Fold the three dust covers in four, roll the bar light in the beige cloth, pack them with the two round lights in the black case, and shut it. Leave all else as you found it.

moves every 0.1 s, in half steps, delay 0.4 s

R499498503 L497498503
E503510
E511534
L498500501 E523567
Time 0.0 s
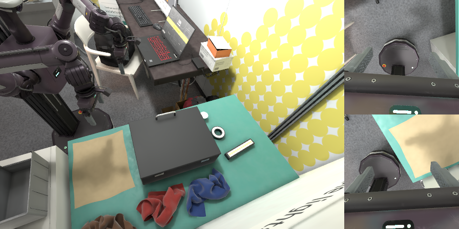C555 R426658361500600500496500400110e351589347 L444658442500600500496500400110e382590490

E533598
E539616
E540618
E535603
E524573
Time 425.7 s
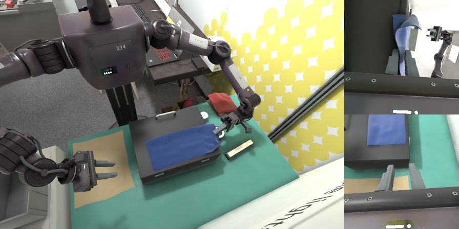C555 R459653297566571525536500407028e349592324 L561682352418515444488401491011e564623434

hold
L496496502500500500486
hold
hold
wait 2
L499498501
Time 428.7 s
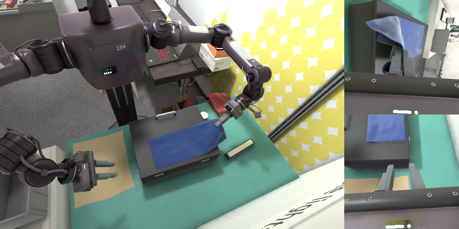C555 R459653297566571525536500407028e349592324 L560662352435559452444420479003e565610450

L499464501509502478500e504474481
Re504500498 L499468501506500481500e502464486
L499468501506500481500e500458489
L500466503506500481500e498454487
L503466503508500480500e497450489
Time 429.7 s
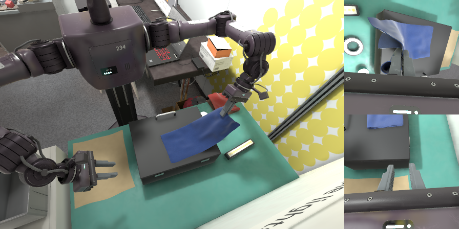C555 R458653298566571525536500407028e349592324 L561642352469588465416457467003e565594447

R499498501 L520448511510500471500e465420481
L519454509510500474500e465430481
L514464508508500480500e471448484
L510478507504500487500e481470488
L504490504503500494500
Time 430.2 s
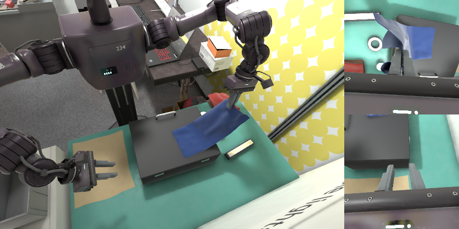C555 R458653297566571525536500407028e349592324 L565629354492596474408483465003e559574444

hold
hold
hold
hold
hold
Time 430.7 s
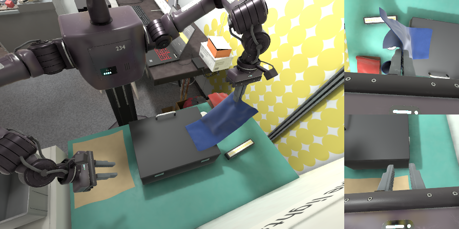C555 R458653297566571525536500407028e349592324 L569621355508598481407500464003e553562442

L499500504
hold
hold
hold
hold
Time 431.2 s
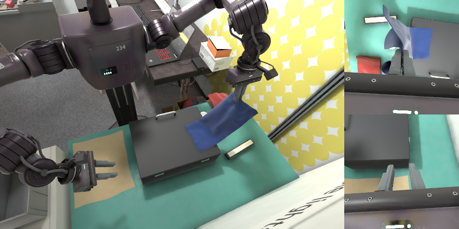C555 R458653297566571525536500407028e349592324 L569621355508598481407500464003e553562442

hold
R499492501e506490497 L499492501e500492494
R499478501e506476497 L499478501e500478494
R499462501e506464497 L497462503e500464494
R497452503e506458497 L497450503e497456494
R497450503e506458497 L497450503e497454494
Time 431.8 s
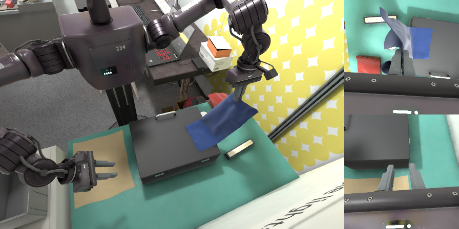C555 R458652297566571525536500407028e349592324 L569621356508598481407500464003e553562442

R497454503e506458497 L497456503e498456493
R499458501e506460497 L499458501e500458494
R499460501e507460496 L499458501e500458494
R499458501e507458496 L500458503e500456494
R500464503e507458496 L499464504e501458496
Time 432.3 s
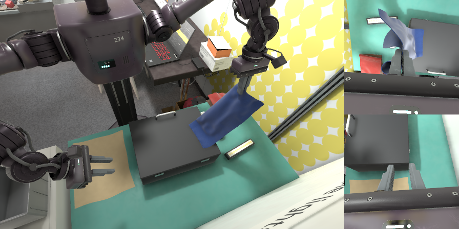C555 R458641297566571525536500407028e349583324 L569610356508598481407500464003e553553442

R500476503e507466496 L497476503e503468497
hold
hold
hold
hold
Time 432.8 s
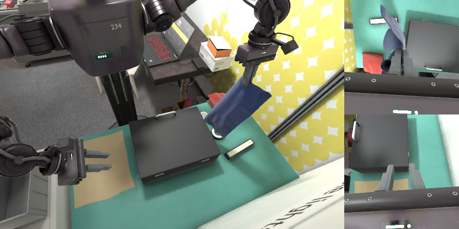C555 R459630297566571525536500407028e349571324 L569599356508598481407500464003e553541442

hold
R497498503
hold
hold
hold
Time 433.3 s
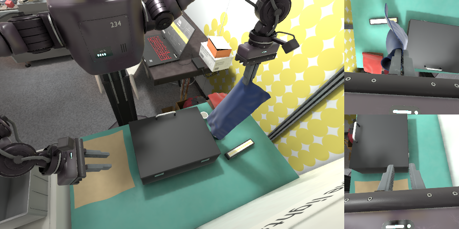C555 R459630297566571525536500407028e349569324 L569599356508598481407500464003e553540442

hold
hold
hold
hold
hold
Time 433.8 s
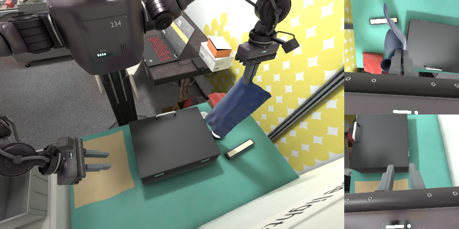C555 R459630297566571525536500407028e349569324 L569599356508598481407500464003e553540442

hold
hold
hold
hold
hold
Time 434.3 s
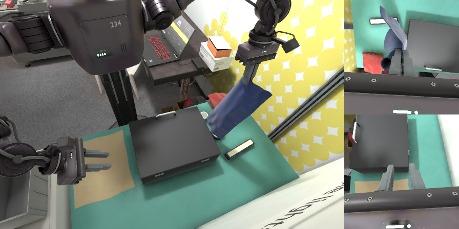C555 R459630297566571525536500407028e349569324 L569599356508598481407500464003e553540442

hold
hold
hold
hold
hold
